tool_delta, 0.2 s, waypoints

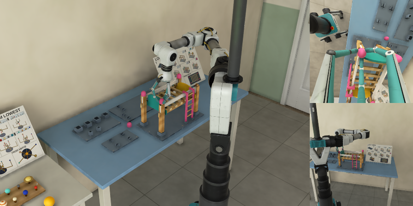R 42 1058 1761, -11 99 3, -48 -7 88, 23, tips 0 -17 197, 16 10 198, -15 9 198. Base. Camera 1296, 0 52 85, 100 0 0

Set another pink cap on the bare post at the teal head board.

R500499507500500500485t500521493i467482485m532483485 B500500500
